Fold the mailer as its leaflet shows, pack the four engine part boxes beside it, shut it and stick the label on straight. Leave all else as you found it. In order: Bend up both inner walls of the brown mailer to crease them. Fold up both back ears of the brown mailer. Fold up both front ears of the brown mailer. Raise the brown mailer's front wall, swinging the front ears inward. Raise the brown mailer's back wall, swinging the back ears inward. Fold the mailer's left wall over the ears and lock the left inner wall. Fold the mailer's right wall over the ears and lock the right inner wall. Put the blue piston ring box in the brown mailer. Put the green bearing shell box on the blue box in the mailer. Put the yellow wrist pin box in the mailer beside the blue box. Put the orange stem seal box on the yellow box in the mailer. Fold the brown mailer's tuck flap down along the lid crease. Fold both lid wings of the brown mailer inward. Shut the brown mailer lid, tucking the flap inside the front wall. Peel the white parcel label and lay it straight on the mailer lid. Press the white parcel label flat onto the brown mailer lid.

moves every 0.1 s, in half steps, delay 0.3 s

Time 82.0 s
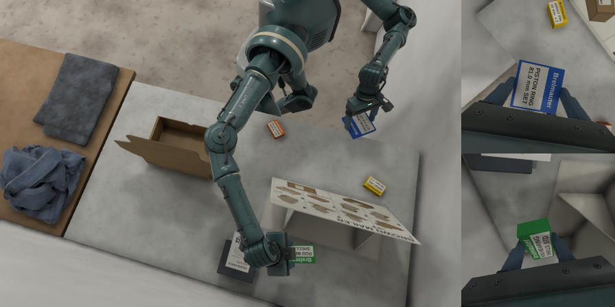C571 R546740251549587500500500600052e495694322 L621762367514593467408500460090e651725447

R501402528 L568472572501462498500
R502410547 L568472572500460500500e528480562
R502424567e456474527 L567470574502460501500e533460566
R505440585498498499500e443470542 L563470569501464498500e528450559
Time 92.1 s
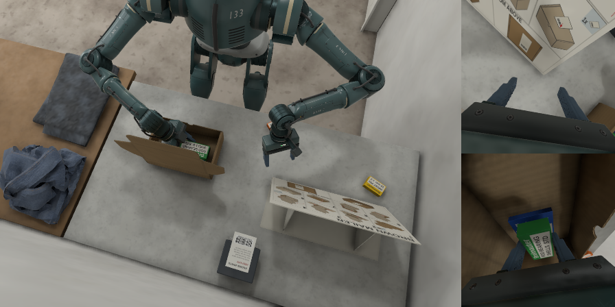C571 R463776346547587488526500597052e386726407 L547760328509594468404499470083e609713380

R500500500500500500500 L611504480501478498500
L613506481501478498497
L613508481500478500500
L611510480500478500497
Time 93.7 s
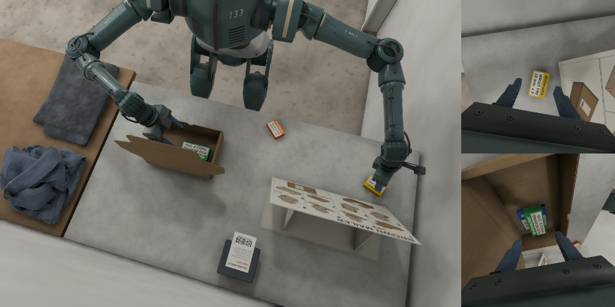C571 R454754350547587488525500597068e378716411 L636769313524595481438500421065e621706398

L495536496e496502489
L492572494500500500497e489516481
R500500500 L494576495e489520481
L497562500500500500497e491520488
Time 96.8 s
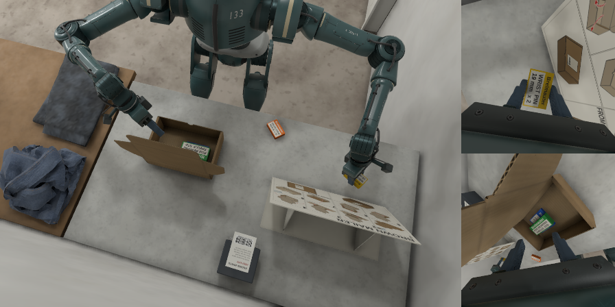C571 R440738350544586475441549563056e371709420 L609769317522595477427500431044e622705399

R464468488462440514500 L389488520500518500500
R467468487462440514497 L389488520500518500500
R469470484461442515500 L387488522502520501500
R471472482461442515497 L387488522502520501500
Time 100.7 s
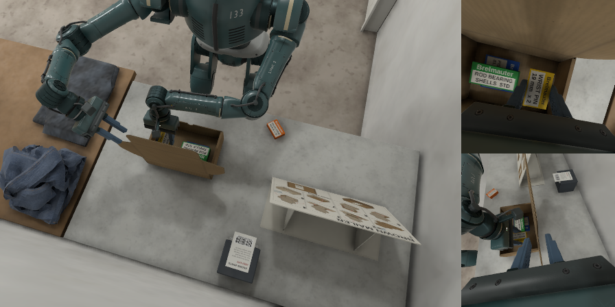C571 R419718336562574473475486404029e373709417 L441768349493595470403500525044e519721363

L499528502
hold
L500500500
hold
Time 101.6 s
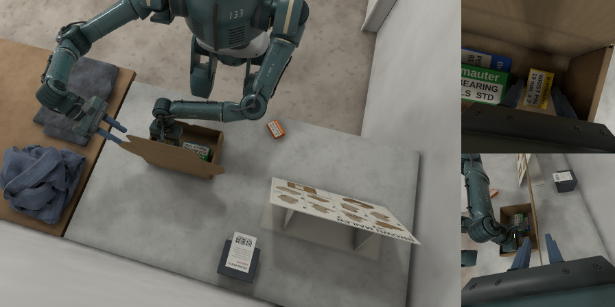C571 R419718336562574473475486404029e373710417 L441784349492595470403500526056e520728365

L501422498
L507428500501504498509e503460487
L535458507501524498500
L566490513500546500500
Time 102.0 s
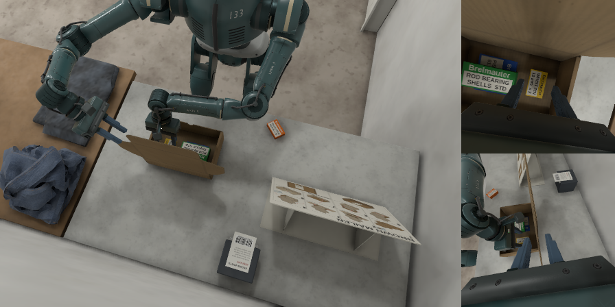C571 R419718336562573473475486404029e373710417 L440768349492595470403500526056e520722363

L585506515500558500500
L588504517500560500500
L585502520500560500500
L585502520500558500500
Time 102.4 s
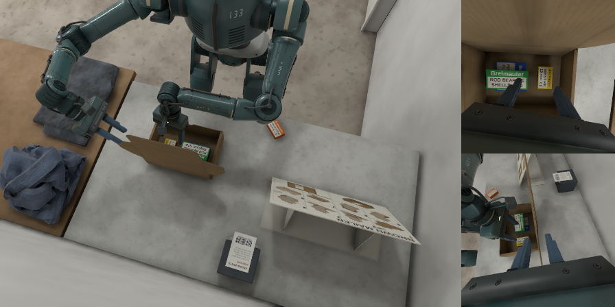C571 R419718336562574473475486404029e373709417 L450761351485595472412500547065e529718358

L587502519501558498500e612492503
L587500519503560500500e608486510
L587498519501560498500
L588498520500558500500
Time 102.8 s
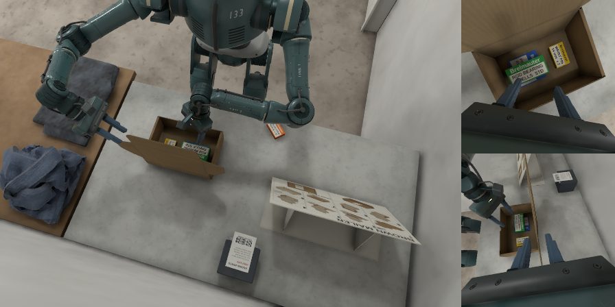C571 R419718336562573473475486404029e373709417 L469761355475595481441500580065e554719355

L588500520500558500500
L588502520500560500500
L588504520500560500500
L589506518500560500500
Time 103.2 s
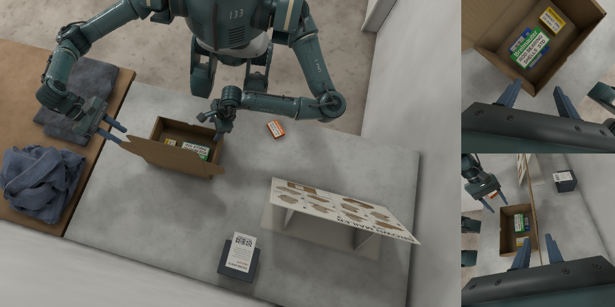C571 R419718336562573473475486404029e373709417 L488761359470595494481500598065e577716359

L589508518501560498500
L589508518501560498500
L589512518500558500500
L591518519500558500500
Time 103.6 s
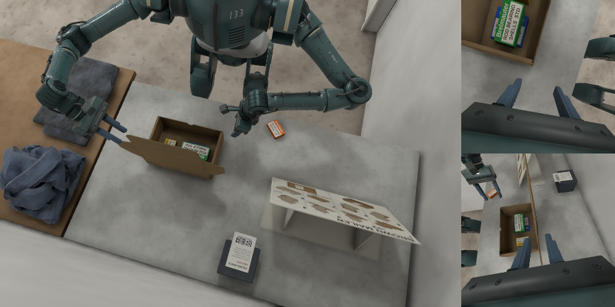C571 R419718336562573473475486404029e373709417 L508762363470595508526500597065e597714369

L592522518500560500500
L591524517500560500500
L586526516500556500500
L576528516500550500500
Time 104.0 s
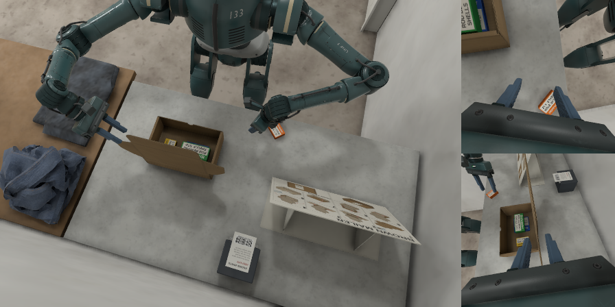C571 R419718336562573473475486404029e373709417 L528765367476595520564500577065e610711381

L547518508500530500500
hold
L500500500498502499500
hold
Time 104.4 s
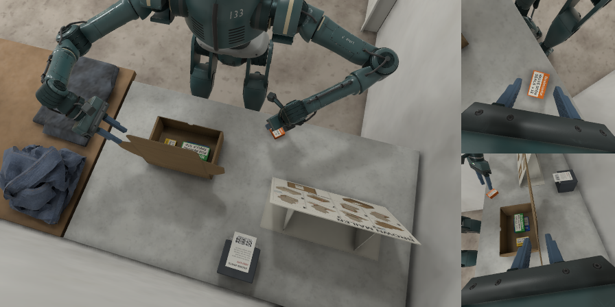C571 R419718336562573473475486404029e373709417 L545770371485595528588500547065e617708391

hold
L498536499
L498568499500500500497
L499572502e490518490
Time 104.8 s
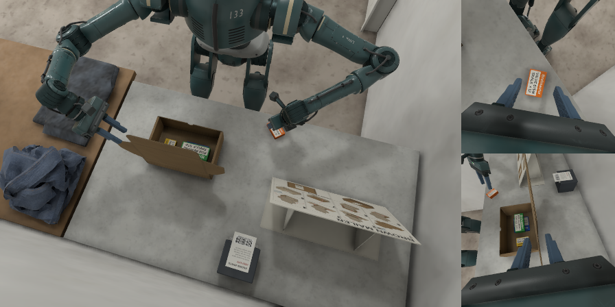C571 R419718336562574473475486404029e373709417 L546770371486595527589500545065e618708392

L500556500500500500497e493512492
L500530500e496504495
L500510500500500500497e498504499
hold
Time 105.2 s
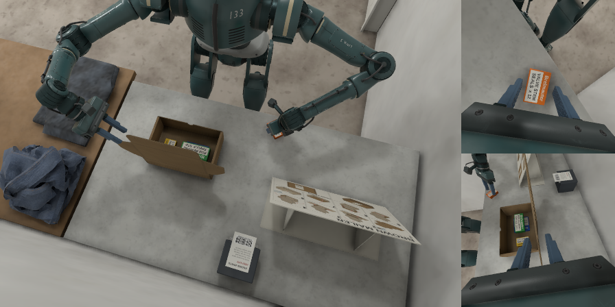C571 R419718336562574473475486404029e373709417 L545783371486595528589500545059e617711390

L500498500500500500497
hold
L500500500500500500497
hold
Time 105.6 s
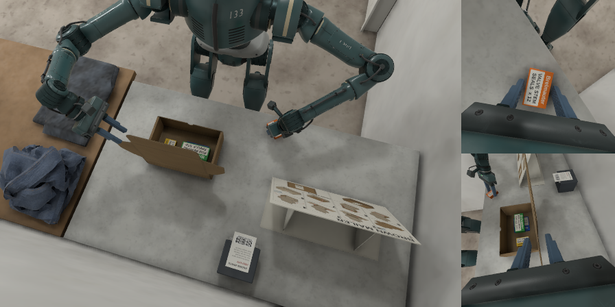C571 R419718336562574473475486404029e373709417 L545786371486595528589500545053e616712390

L500500500500500500497
hold
L500500500500500500497
hold
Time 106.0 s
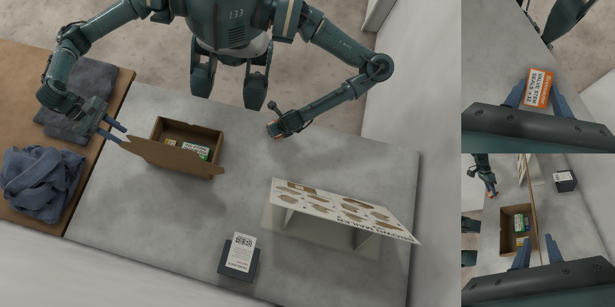C571 R419718336562574473475486404029e373709417 L545785371486595528589500545047e616712390

L500500500500500500497
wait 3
L500482500
L500462500
L500440500
L494428498500496500500
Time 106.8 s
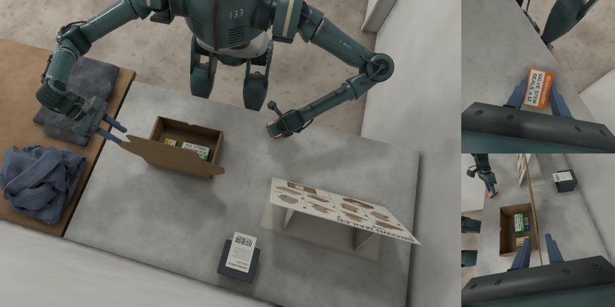C571 R419718336562574473475486404029e373709417 L545785371486595528589500545044e616712390

L460440492500476500500
L425460486500454500500
L408470482500444500500e463510449
L408472482500442500500e456508446
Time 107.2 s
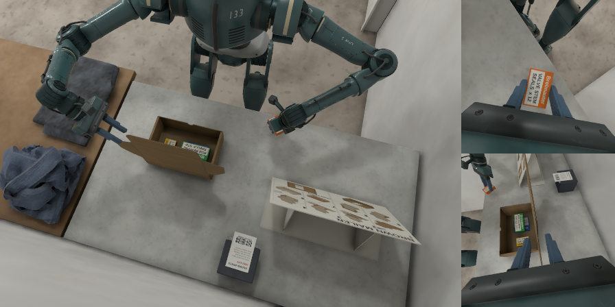C571 R419718336562574473475486404029e373709417 L545774370486595528589500546044e617709391

L408474482500440500500e453510446
L408474482500440500500
L411476482500440500500
L412476480502440501500
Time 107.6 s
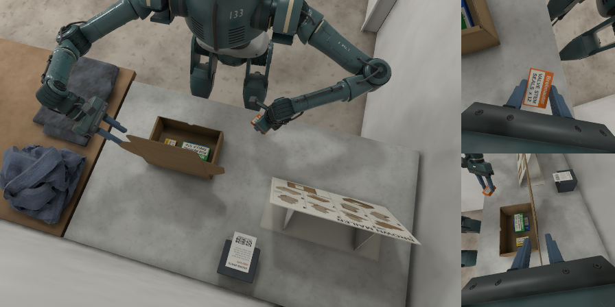C571 R419718336562574473475486404029e373709417 L527766367477595520565500576044e610710381

L412478480502440501500
L411480482500440500500
L411484482500440500500
L412486480500440500500
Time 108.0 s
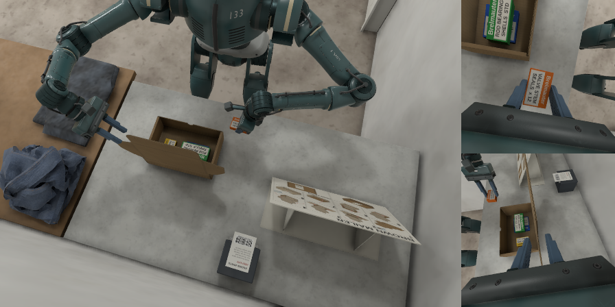C571 R419718336562574473475486404029e373710417 L507760363470595508526500596044e598713370

L413488481500440500500
L413490481500440500500e400492469
L415494480500440500500
L415498480500440500500
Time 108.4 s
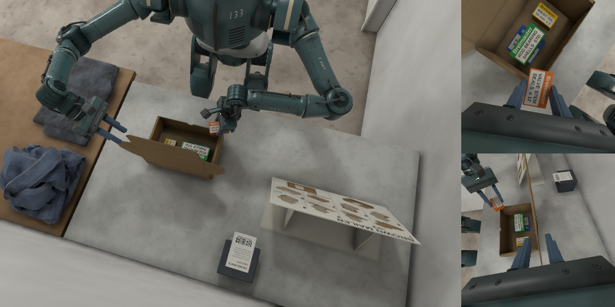C571 R419718336562574473475486404029e373709417 L488757359470595494482500598044e579714359

L415502483500442500500
L417504484500442500500
L417508484500440500500
L417512484499440502500
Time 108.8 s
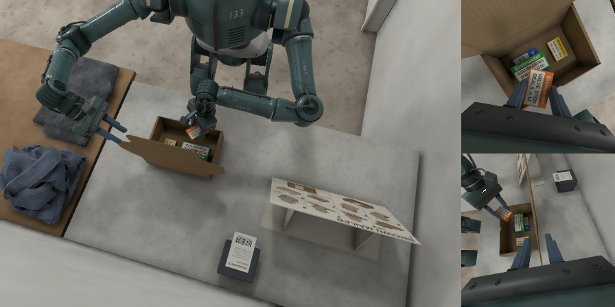C571 R419718336562574473475486404029e373709417 L469755354476595482441500581044e556713354

L419518483499444502500
L430518486500450500500
L459512491500470500500
hold
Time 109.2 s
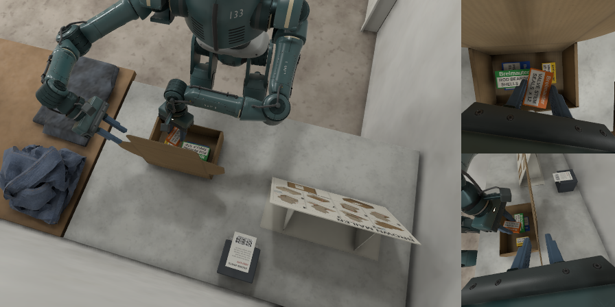C571 R419718336562574473475486404029e373709417 L450757351486595473412500547044e532714356

hold
hold
L500532500
L500564500e504526505
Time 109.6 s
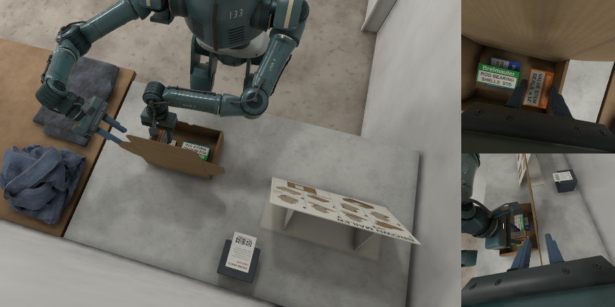C571 R419718336562574473475486404029e373709417 L440759349493595470403501525044e519714361

L501574498e502528507
L501564498
L500552500
L499540502500500500513
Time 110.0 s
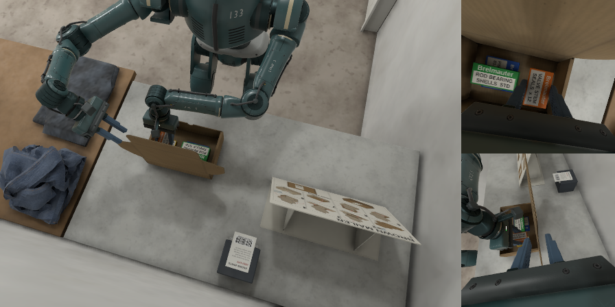C571 R419718336562574473475486404029e373709417 L441766349492595470403500525044e520717362

L499522502
L500506500
hold
hold
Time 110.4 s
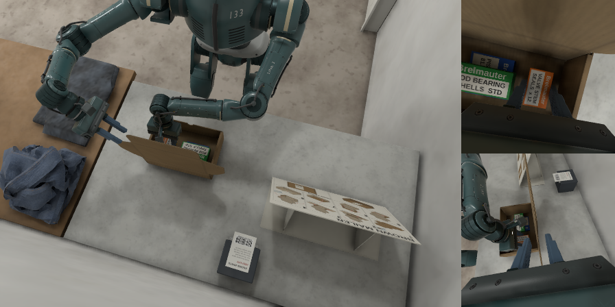C571 R419718336562574473475486404029e373709417 L441778349493595470403500525045e520723363

hold
L502466501
L502432501
L500416500
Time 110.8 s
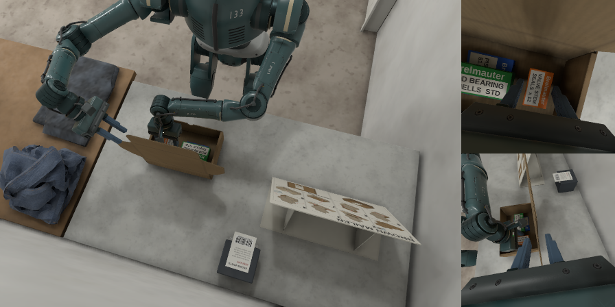C571 R419718336562574473475486404029e373709417 L440779349493595470403500525057e520723363

L502414501502502501460e505458486
L512410497510504510460e527460478
L523410493519504517460
L529408495523504520468
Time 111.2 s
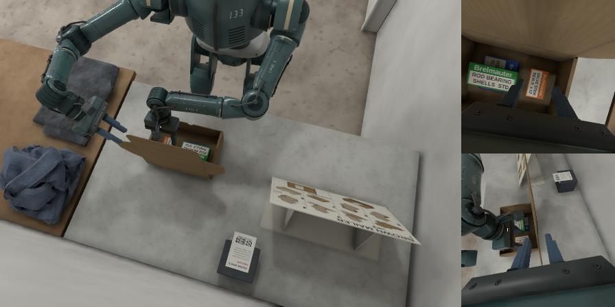C571 R419718336562574473475486404029e373709417 L441765349492595470403500525057e520718362

L524408501521504519500
L520406503519502517500
L520406500518502516500
L519404492518502516500
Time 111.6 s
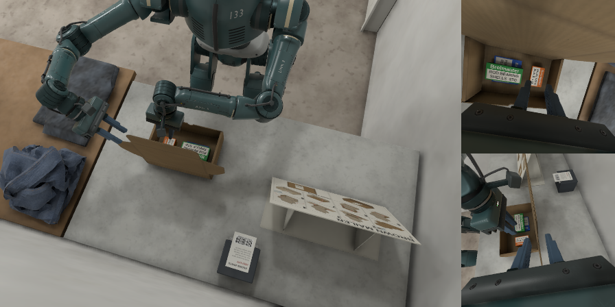C571 R419718336562573473475486404029e373709417 L446745348479596483405484528024e528712357

L518406483517504513500
L515410471516504515500e512462494
L511416456518502516500e508462496
L508426440516502515500e498464499
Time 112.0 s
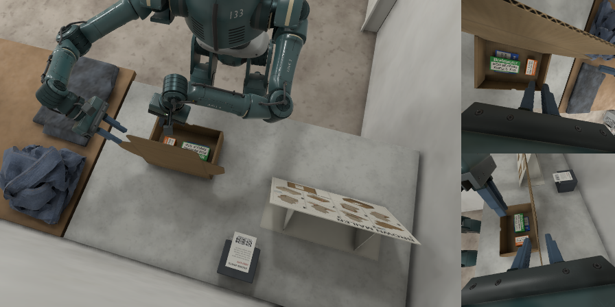C571 R419718336562573473475486404029e373709417 L450724348467594497409469526015e535707355

Re500500500 L504440430515502514500e486462502
L500456424
L500472427
L499486456500500500500
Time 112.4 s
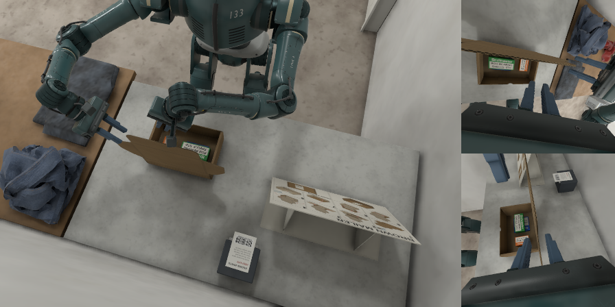C571 R419718336562574473475486404029e373709417 L452706337457590510414456524015e536699354

L499496484
hold
hold
hold
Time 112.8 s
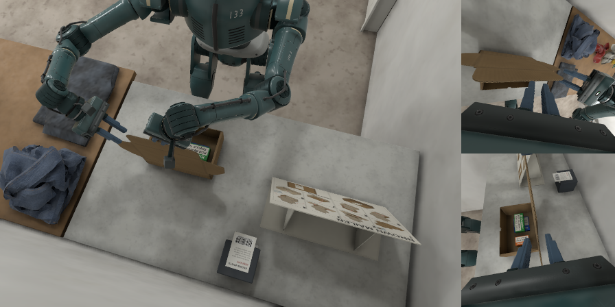C571 R419718336562574473475486404029e373709417 L452701325455588513415453523015e531691355

hold
L500516503
L501530506
L500530503
L500520503
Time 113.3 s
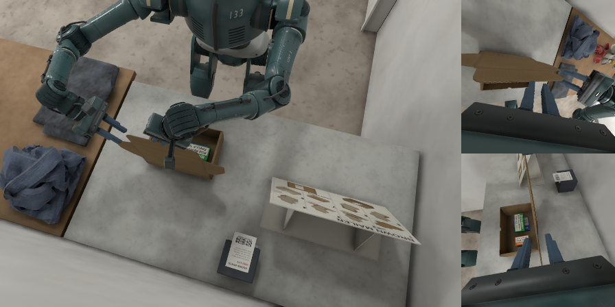C571 R419718336562574473475486404029e373709417 L452701325455588512415453523015e531690355

L502512514497500500500
L506510525496500502500
L507514530494500501500
L507518530492500501500
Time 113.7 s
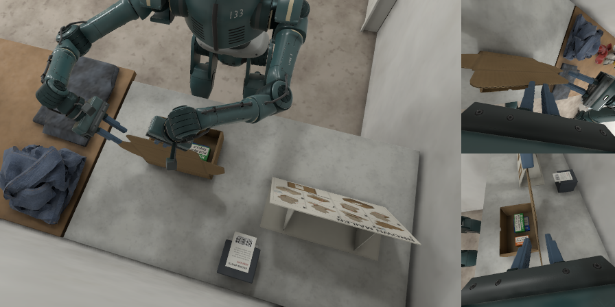C571 R419718336562574473475486404029e373709417 L453706326455588512415453523015e533695355

L507522533489500501500
L508528536486502502500
L509538537482502504500
L509550537481500505500e541540499
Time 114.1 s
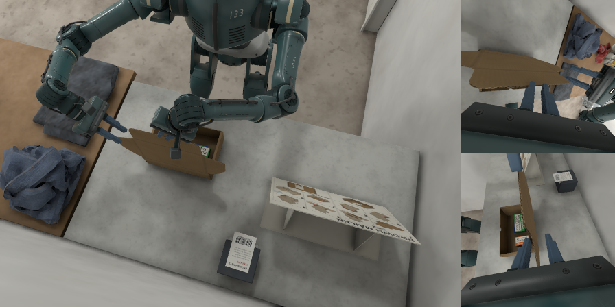C571 R419718336562574473475486404029e373709417 L454707332453588507415453525014e538699353

L508568536482500504500e542544502
L507584530480500503500
L506578525479500504500
R506498499 L504572521479500504500
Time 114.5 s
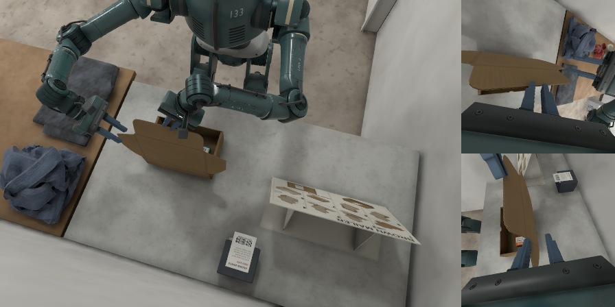C571 R420718336562573473475486404029e373709417 L457709341449586494418453532013e546705353

R527496498 L503572510482500504500
R549498495500502500500 L498570499486502505500
R558500494 L496560489489502504500
R552508492 L497542488492500501500
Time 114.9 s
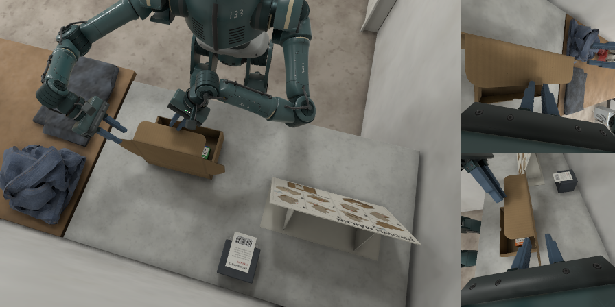C571 R420718336562573473475486404029e373710417 L458725346447582481419456539015e554715354

R532522494 L503504512498500499500
R514536498 L511462539507500498500
R504540501 L512422550511500496500
R502538504 L514406544515496497486
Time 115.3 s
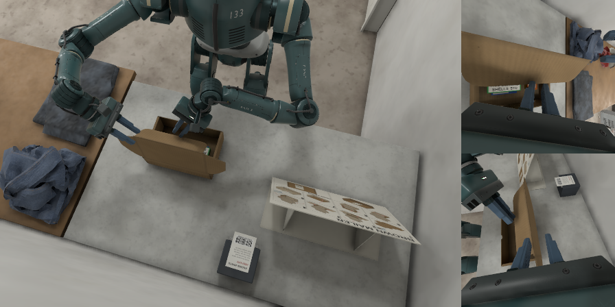C571 R431718334562574473474486404029e375710413 L458737345444579474420458543014e557723357

R503530512499500502500e490508520 L526428512526482502500
R505530524499500504500e485504526 L538464476538466506500
R508532536496500505500 L551482453545460507500
R512534550494500505500 L560482445547458508500e551502506
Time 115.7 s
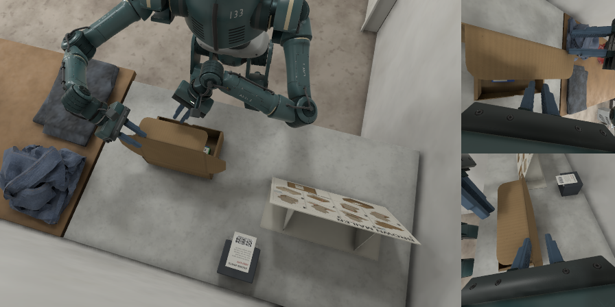C571 R433724335563573472474486404029e375714414 L460723354446582479419456539015e554715354

R513538558492500507500 L569486442545456507500
R515540559492500507500 L575494439542456507500
R515542557491500505500 L576504437544458509500
R511538549492500504500 L576514437544458509500
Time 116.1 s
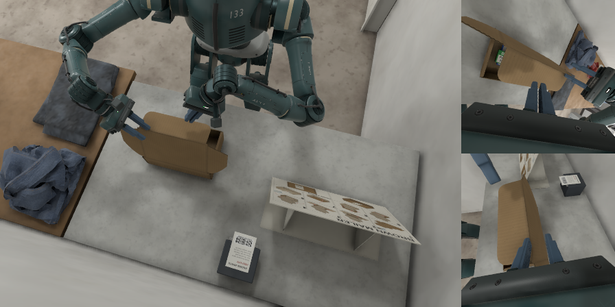C571 R435726343562572469474482405029e371714422 L471716347446583490416445500000e562715355

R502508514498500503500 L575530439545458507500
R490474480504500501500 L571548444544458506500
R474446462508500499500 L562566449541460506500
R452436463508500499471 L551578456538462506500
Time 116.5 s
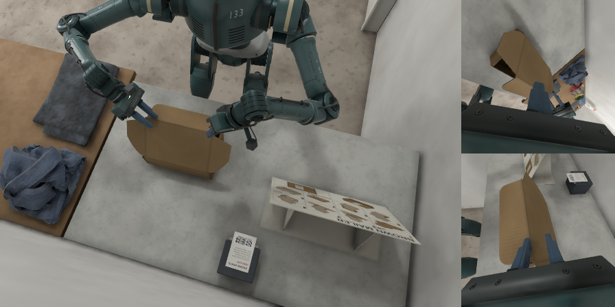C571 R439733355560571465474475406029e366715435 L488716334442581500427448456000e574718358

R429458481506498499500 L537582468532468507500
R414492500 L525576477525476504500
R407510509 L514548488513486503500
R408518508499498502500e485492542
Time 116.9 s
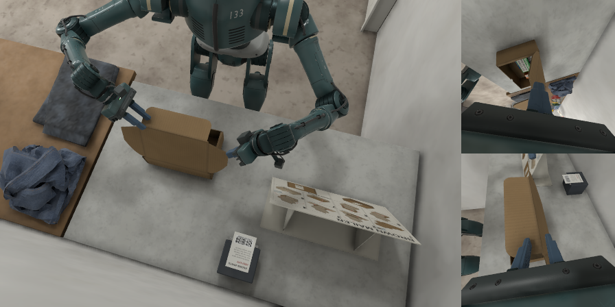C571 R433724349561573468474480406027e368713428 L502730323437577507448464422000e583725365

R422538503496490502500
R436558494494484505500
R453574489491480508500
R470574487491480508500
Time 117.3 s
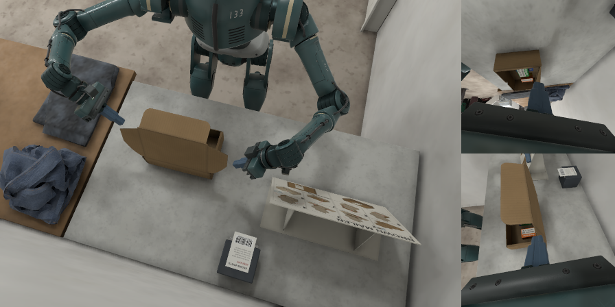C571 R413724350561573469476480405000e366711435 L505740320434574508459473413000e586730368

R485548491494486505500
hold
hold
hold
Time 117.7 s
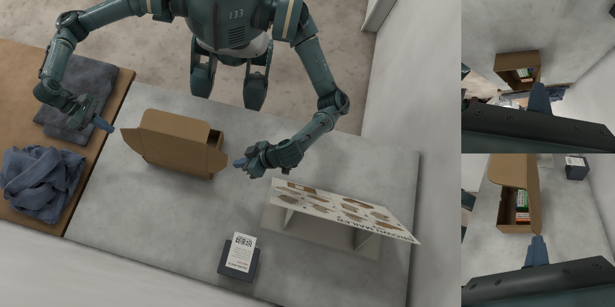C571 R402738348561574473490474404000e366715435 L505740320434575508459473413000e586730368

hold
hold
R519502505 L485502513
R534504508 L473502525
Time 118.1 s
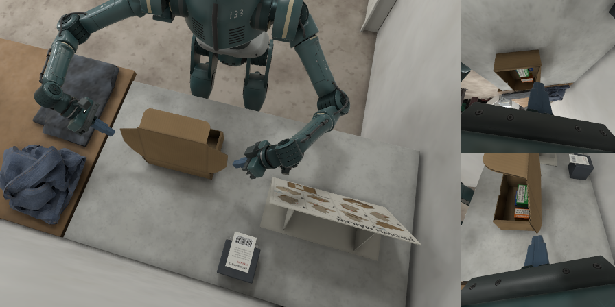C571 R402740347561574474492473404000e366716435 L505740320434575508459472413000e586730368

R529504505 L476502522
R517500501 L484502511
R514504505 L491506511
R513508515 L496508522
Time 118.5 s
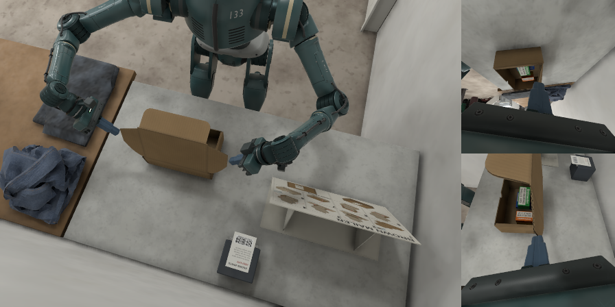C571 R406741348561575474492473404000e366716436 L502740323434575508459472413000e585731368

R519512525 L497512533502498501500
R524514531500504497500 L494516541502496501500
R532516534500508497500 L489518547500492503500
R539516535498510496500 L484518551502488504500
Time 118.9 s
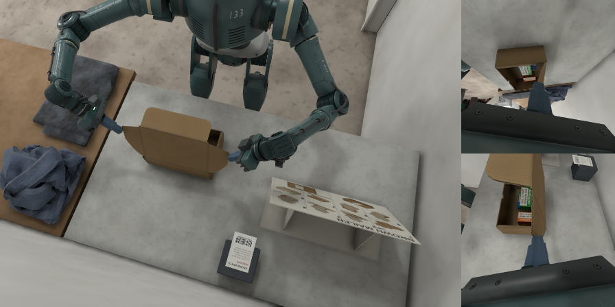C571 R408741351561575473492473404000e366716437 L501741326434575507459472413000e586732369

R544516531499512494500 L479516547504488505500
R546512525499514494500 L473512545502488504500
R548510517499514494500e497488518 L465510542501488506500
R550508511499512494500 L459508537501488506500
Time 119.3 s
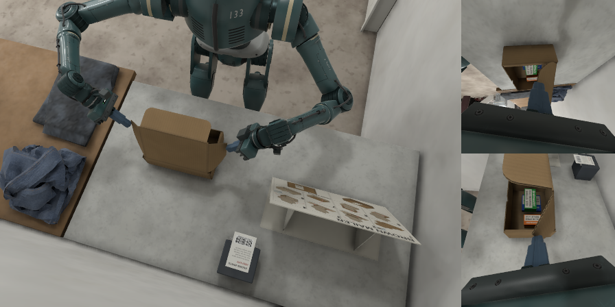C571 R415745358560574469485472405000e364715446 L499745336433574503466473410000e591735374

R549506502 L455506529
R548504494500502500500 L454502520502498501500
R545500484 L454500510
R538498484 L459498504
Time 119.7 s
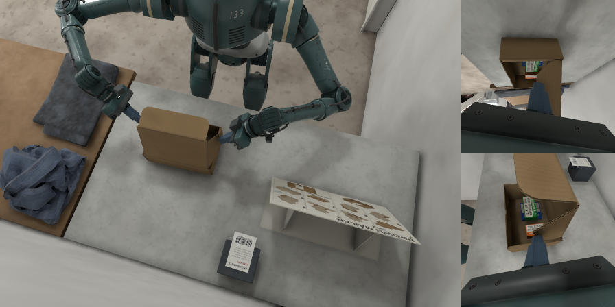C571 R425747361559571463475472407000e363713450 L492747344430572497475472407000e591739377

R504500498502492501500 L496500499500508497500
R467502513502484504500 L535500494498516496500
R445498513501478506500 L553500483499520494500
R441496505501474506500 L554498473498524493500
